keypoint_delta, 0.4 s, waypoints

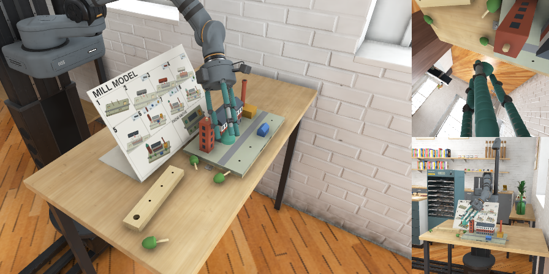R 63 502 668, 17 71 -69, -16 71 69, 49. Base. Camera 650, 0 61 79, 100 0 0

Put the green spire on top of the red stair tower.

R451456562495507505498495494 B500500500
